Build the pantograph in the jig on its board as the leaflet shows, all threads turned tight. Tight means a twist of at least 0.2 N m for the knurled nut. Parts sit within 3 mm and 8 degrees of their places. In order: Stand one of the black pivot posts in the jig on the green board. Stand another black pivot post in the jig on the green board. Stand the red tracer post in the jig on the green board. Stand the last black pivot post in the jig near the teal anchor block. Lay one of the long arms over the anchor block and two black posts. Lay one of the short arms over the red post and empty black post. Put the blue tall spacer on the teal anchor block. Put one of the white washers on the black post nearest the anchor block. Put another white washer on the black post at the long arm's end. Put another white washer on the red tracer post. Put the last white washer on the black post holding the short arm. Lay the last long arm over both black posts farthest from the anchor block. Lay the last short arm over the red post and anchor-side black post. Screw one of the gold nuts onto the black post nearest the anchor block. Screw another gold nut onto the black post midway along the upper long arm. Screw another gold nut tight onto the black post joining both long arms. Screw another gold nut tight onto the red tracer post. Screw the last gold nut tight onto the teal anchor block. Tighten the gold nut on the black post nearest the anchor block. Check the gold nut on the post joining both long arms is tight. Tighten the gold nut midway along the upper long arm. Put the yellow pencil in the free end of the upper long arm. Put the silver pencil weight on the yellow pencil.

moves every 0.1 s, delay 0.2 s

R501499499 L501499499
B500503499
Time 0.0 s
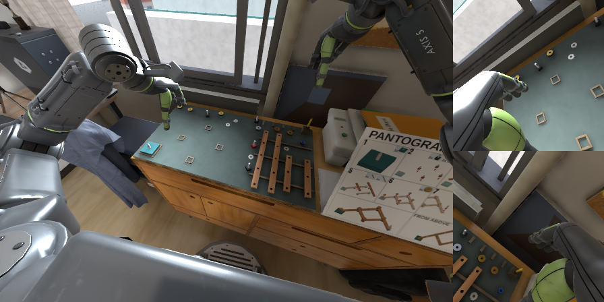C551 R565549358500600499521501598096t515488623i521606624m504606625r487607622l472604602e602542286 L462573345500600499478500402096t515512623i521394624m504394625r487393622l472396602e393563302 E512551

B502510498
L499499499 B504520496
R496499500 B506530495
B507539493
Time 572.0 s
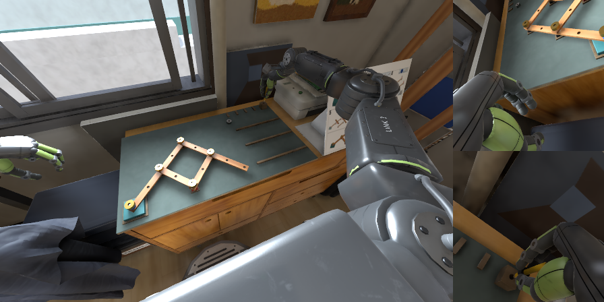C551 R550602421501600500462501593006t515535624i524554626m506559625r490541558l479541552e582548327 L375591306500600500424500435033t515477624i523429626m506430625r490460566l479461559e369547219 E479551

R485493449500485500500t501510497m500494498e532495479
R484494449499485500500t501511496i498495498e526497481
R483495449499485500500t501512496m500493497
R484496448499484500500
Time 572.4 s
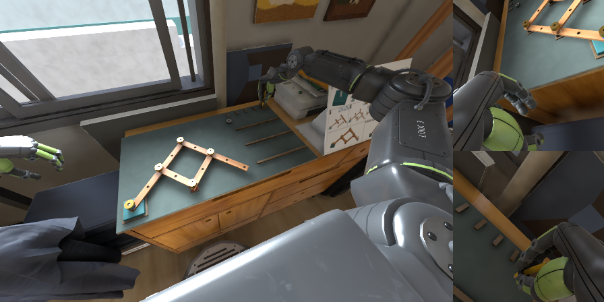C551 R545598402500600500446500584006t516535624i524554626m506559625r490543556l478542551e597545318 L375591306500600500424500435033t515477624i523429626m506430625r490460566l479461559e368547220 E479551

R484496449499484501500
R484496449499485501500
R484497449500484500500
R484498449500484500500
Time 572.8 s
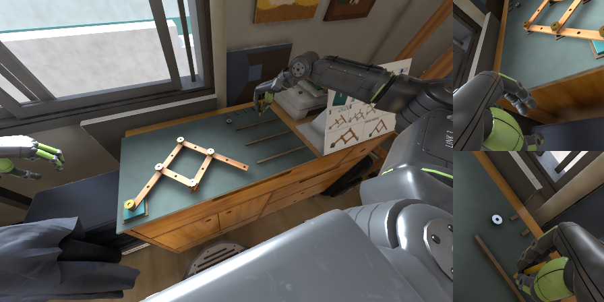C551 R537596381500600500428500570006t516536624i523554625m506559625r490543556l478542551e607545310 L375591306500600500424500435033t515477624i523429626m506430625r490460566l479461559e369547220 E479551

R484499449499484500500
R484499449499485500500
R484500449500485500500
R484501449501485501500e506498491
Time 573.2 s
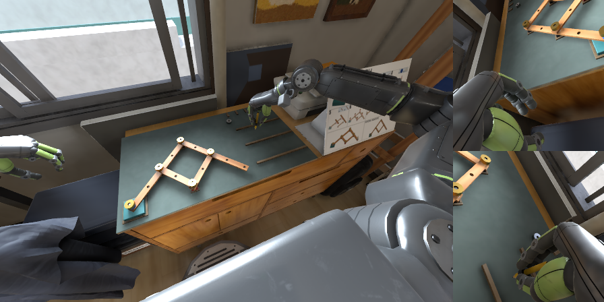C551 R530595359500600501414500551006t516536624i523554625m506559625r490543556l478542551e612547304 L375591306500600500424500435033t515477624i523429626m506430625r490460566l479461559e369547220 E479551

R484501449502484501500
R485501450502485500500t500510497r500500499
R487503457502487500500t500511497
R491504469501491501500t500509497i499496498
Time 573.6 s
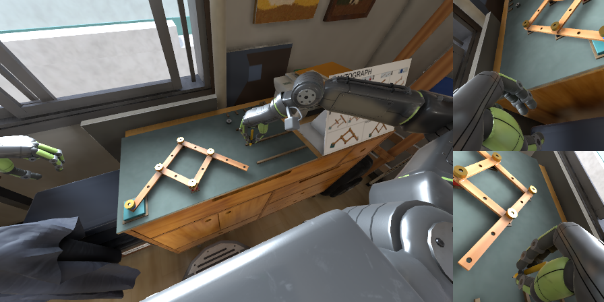C551 R522596337500600503405499530006t516536624i523554625m506559625r490543556l478542551e615547300 L375591307500600500424500435033t515477624i523429626m506430625r490460566l479461559e369547220 E479551

R495503483500495501500t500508498i499497499m500494498
R498501493500498500500
R500500498
hold
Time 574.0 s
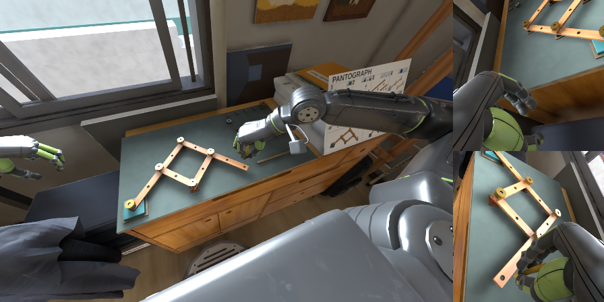C551 R518597324499600505401498516006t515535624i523554625m506559625r490543556l478542551e615548300 L375591307500600500424500435033t515477624i523429626m506430625r490460566l479461559e369547220 E479551

hold
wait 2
R501500500
hold
hold
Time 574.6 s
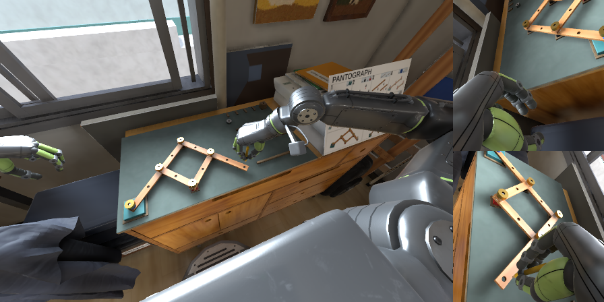C551 R518597323499600505401498516006t515535625i523554626m506559626r490543556l478542551e615548300 L375591307500600500424500435033t515477624i523429626m506430625r490460566l479461559e369547220 E479551

hold
R501506499
R500513498
R500514498
R501510499
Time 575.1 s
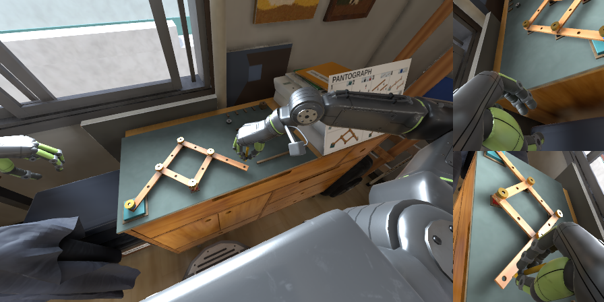C551 R518599323499600505401498516006t515535625i523554626m506559626r490543556l478542551e615548300 L375591307500600500424500435033t515477624i523429626m506430625r490460566l479461559e369547220 E479551

R501507499
R501507499
R500508499
R500510500
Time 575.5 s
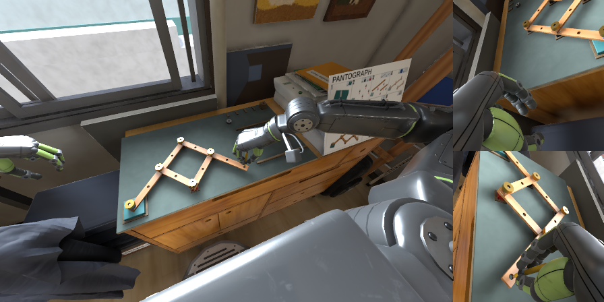C551 R518604323499600505401498516006t515535625i523554626m506559626r490543556l478542551e615549300 L375591307500600500424500435033t515477624i523429626m506430625r490460566l479461559e369547220 E479551

R501512500
R501512499
R501507499
hold
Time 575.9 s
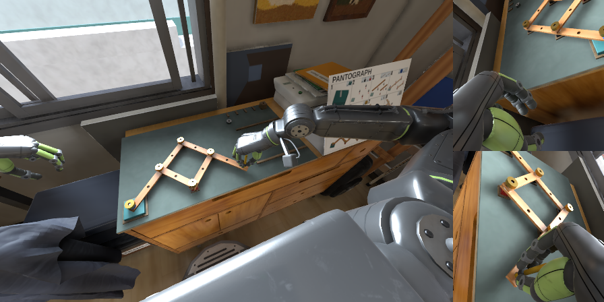C551 R518609323499600505401498516006t515535625i523554626m506559626r490543556l478542551e615550301 L375591307500600500424500435033t515477624i523429626m506430625r490460566l479461559e369547220 E479551

hold
Rt500506498i500498499m500495497
Rt500502499i500499499m500498499
Rt500499500i500501500m500501500
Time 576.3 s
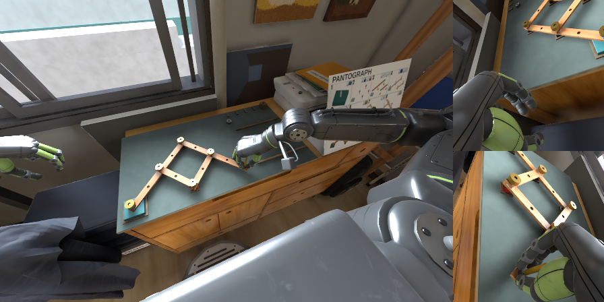C551 R518611323499600505401498516006t515535625i523554626m506559626r490543556l478542551e615551301 L375591307500600500424500435033t515477624i523429626m506430625r490460566l479461559e369547220 E479551

Rt500497500i500504500m500503500
Rt500495500i500506500m500505500
Rt500491500i501513500m500509500r500500503l500499502
Rt500495500i500509500m500506500r500499504l500498505
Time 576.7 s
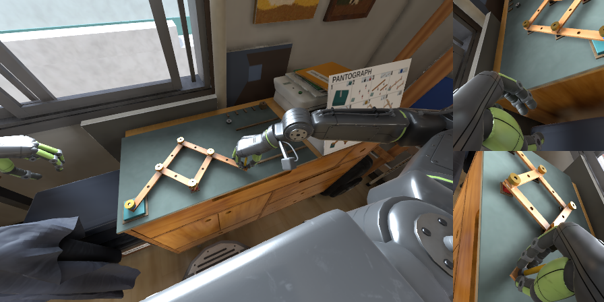C551 R518611323499600505401498516011t515533625i524557625m506561626r490543556l478542551e615551301 L375591307500600500424500435033t515477624i523429626m506430625r490460566l479461559e369547220 E479551

Rm500503500r500498507l500499504
Rm500499500r500499504
Rr500501503l501499503
Rr500500502
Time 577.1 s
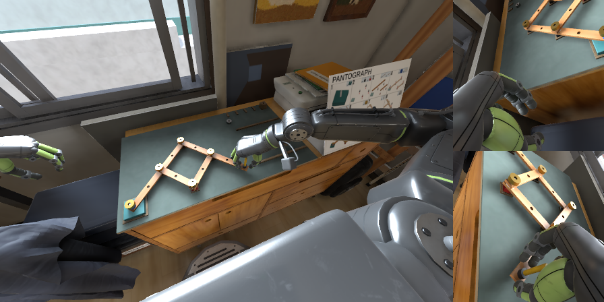C551 R518611323499600505401498516025t515527625i524567625m506567626r490541561l478540555e615551301 L375591307500600500424500435033t515477624i523429626m506430625r490460566l479461559e369547220 E479551

Rl501499503
Rr500500502l500500502
Rr500500502
Rr500499501
R500498500t500495500i500505500m500505500r500499501
R500487501499500500500
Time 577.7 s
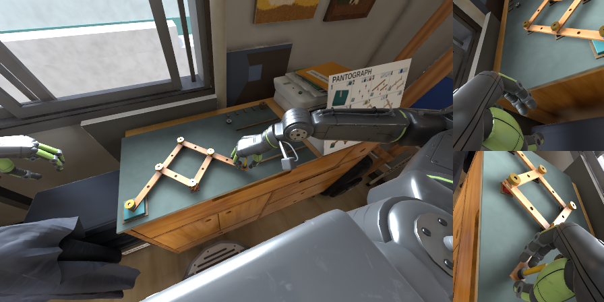C551 R518611323499600505401498516025t515527625i524567625m506566626r490541565l479539559e615551301 L375591307500600500424500435033t515477624i523429626m506430625r490460566l479461559e369547220 E479551

R500475505498500500500t500496500
R498469517497500499500i500501500
R494470530496499499500
R491482542e480488522
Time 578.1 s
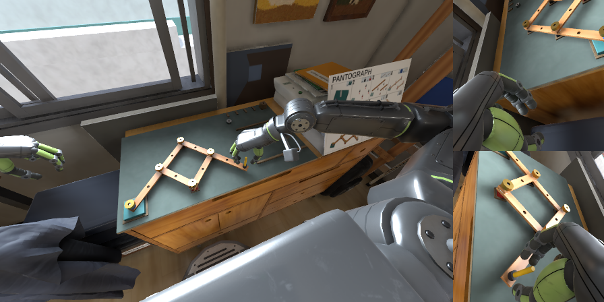C551 R518604325499600503401499516034t515522625i524571625m506571626r490540566l479539559e614549301 L375591307500600500424500435033t515477624i523429626m506430625r490460566l479461559e369547220 E479551

R490497549
R491505551
R491507552
R491508552
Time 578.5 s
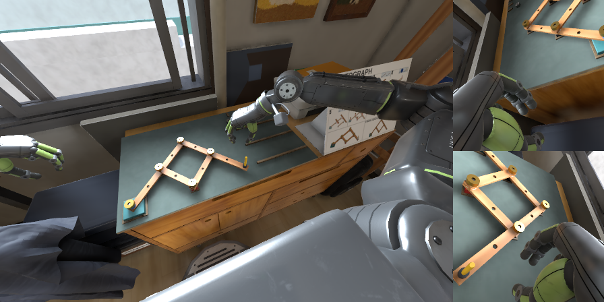C551 R514598344500600499401500515034t515522625i524571625m506571626r490540566l479539559e607545310 L375591307500600500424500435033t515477624i523429626m506430625r490460566l479461559e369547220 E479551

R491509551
R490511551e467504522
R490512551
R491513551
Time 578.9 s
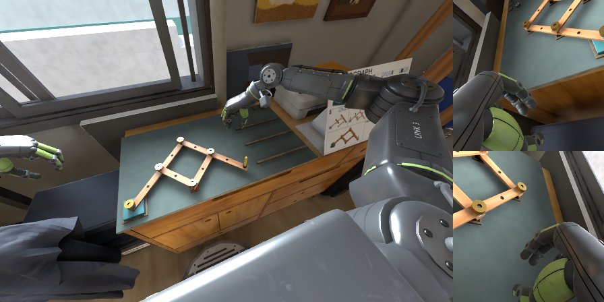C551 R510602367500600499401500515034t515522625i524571625m506571626r490540566l479539559e595547320 L375591306500600500424500435033t515477624i523429626m506430625r490460566l479461559e369547220 E479551

R492515547
R495515534
R498514519
R500508509501501500500
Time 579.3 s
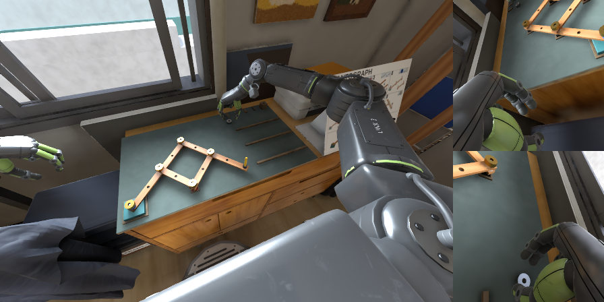C551 R505609388500600499401500515034t515522625i524571625m506571626r490540566l479539559e578552329 L375592306500600500424500435033t515477624i523429626m506430625r490460566l479461559e369547220 E479551

hold
hold
hold
R501505501
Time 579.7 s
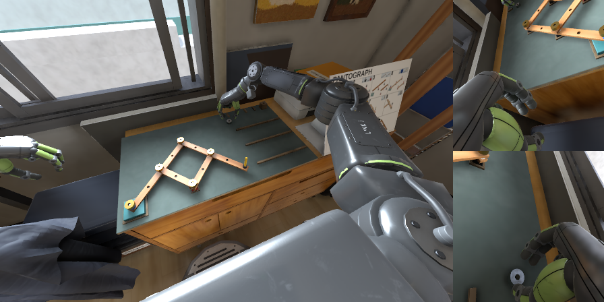C551 R505612392500600500401500515034t515522625i524571625m506571626r490540566l479539559e572555330 L375591306500600500424500435033t515477624i523429626m506430625r490460566l479461559e369547219 E479551

R502511501
R502514500
R501511500
R500506499
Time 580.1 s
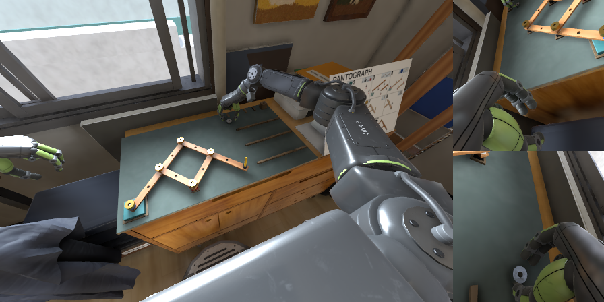C551 R506616392500600500401500515034t515522625i524571625m506571626r490540566l479539559e572556330 L375591306500600500424500435033t515477624i523429626m506430625r490460566l479461559e369547220 E479551

hold
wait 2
Rt500506500i500496500m500494500
hold
Rt500506500i500496500m500494500
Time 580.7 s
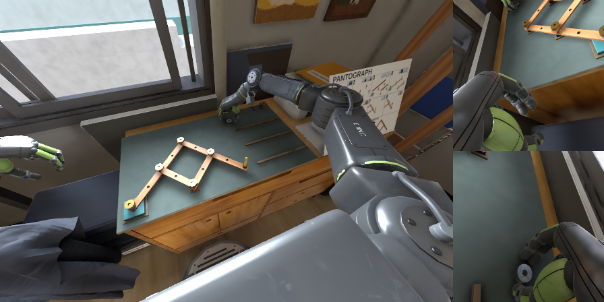C551 R505618392500600500401500515034t515522625i524571625m506571626r490540566l479539559e571558330 L375591306500600500424500435033t515477624i523429626m506430625r490460566l479461559e369547220 E479551

Rt500505500i500496500m500494500
Rt500505500i500496500m500494500
Rt500502499i500496500m500497499
Rt500500499i500495500m500500499
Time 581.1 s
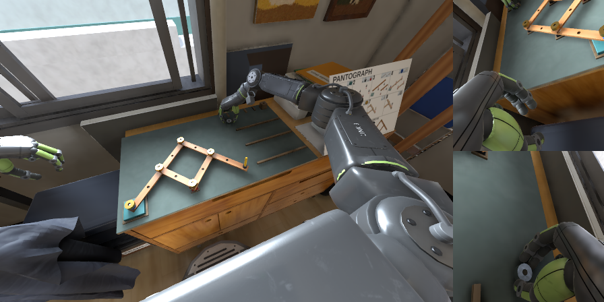C551 R505618392500600500401500515022t515529625i524567625m506564626r490540566l479539559e571558330 L375591306500600500424500435033t515477624i523429626m506430625r490460566l479461559e369547220 E479551

Rt500503499i499500500m500498499
Rt500509498i500499499m500495498r500500499l500500499
Rt501515497i499497499m500493498r500500497l501500497
Rt501513497i500495499
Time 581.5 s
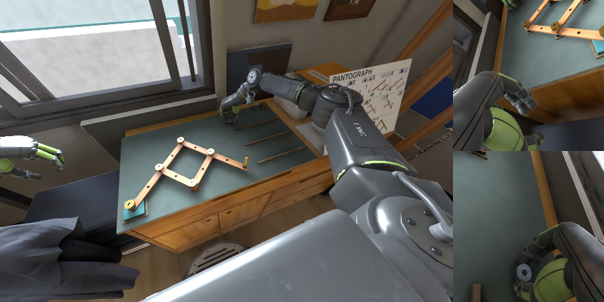C551 R505618392500600500401500515020t515528624i524563626m506563625r490540566l479539559e571558330 L375591306500600500424500435033t515477624i523429626m506430625r490460566l479461559e369547220 E479551

Rm500493498r500500497
Ri499494498m500492497r500500497l501500498
Rl500500498
Rr500500497l500500498
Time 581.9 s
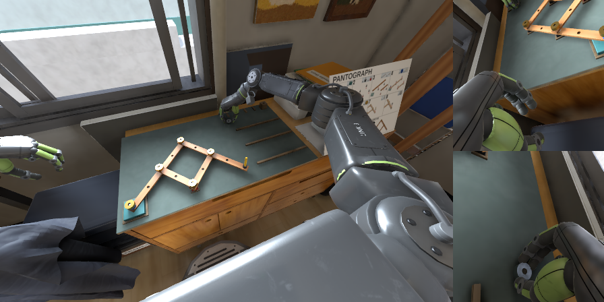C551 R505618392500600500401500515017t515531624i524564626m506562626r490540563l479539557e571558330 L375591306500600500424500435033t515477624i523429626m506430625r490460566l479461559e369547220 E479551

R501498499r500500497l500500498
R502491496e503492500
R503484490i499495499r499501497l500501498
R506480477
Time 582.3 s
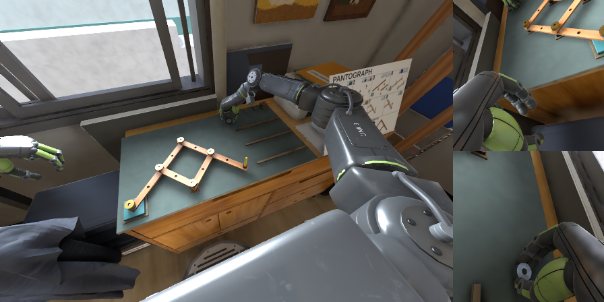C551 R505618392500600500401500515017t516531624i524563625m507562626r491540560l479539554e571558330 L375591306500600500424500435033t515477624i523429626m506430625r490460566l479461559e369547220 E479551

R508479464
R510478456r500501499l500501499
R510478453t501514496i499494498m499492497e534484483
R510479452t501515495i499493497m499491496r500502499l500501499
